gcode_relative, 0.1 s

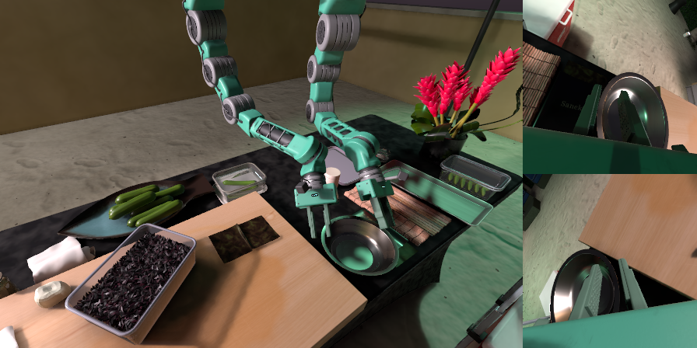R 545 269 839, 75 26 -62, 3 -94 -35, 29. L 464 448 838, 69 39 -62, 68 -64 35, 28. Base. Camera 1035 215 1388, -79 -18 -59, -23 97 1

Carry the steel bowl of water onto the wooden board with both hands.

T1 G91 G1 X0.4 Y3.2 Z-7.3
T2 G91 G1 X2.5 Y-1.6 Z-7.1
